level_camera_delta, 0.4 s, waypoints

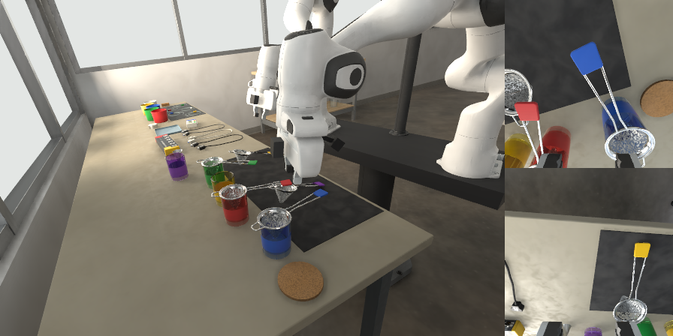R 4 278 1083, -26 96 -14, 53 1 -85, 42. L 66 270 509, -10 99 -2, 14 0 -99, 42. Camera 430, -5 44 90, 99 10 0

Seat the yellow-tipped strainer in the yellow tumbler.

R501554394482503526500 L623470400500500500500
